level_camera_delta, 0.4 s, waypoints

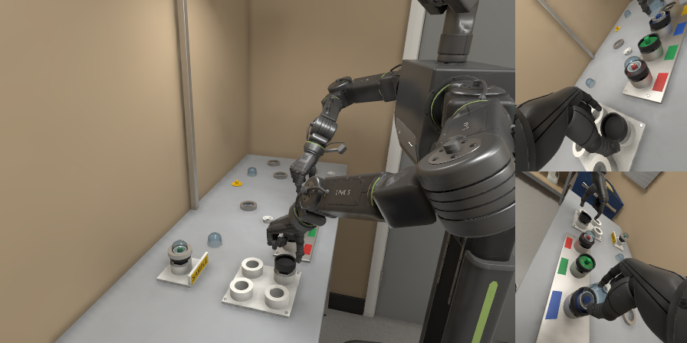R 147 450 982, 0 100 0, -72 0 -70, 20, tips 13 17 105, 13 61 105, 6 38 52, -8 36 47, -18 35 43. L 69 464 677, 0 100 0, 70 0 -71, 39, tips 13 -4 104, 12 -74 106, 5 -36 62, -8 -34 55, -18 -33 50. Base. Camera 547, 0 37 93, 100 -1 0

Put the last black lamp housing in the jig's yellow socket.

R501502500500499500485t501515497i502484496m500500500r500499500l500500500 L500501499500500500501t500500500i500500500m500500500r500500499l500500500 B500500500
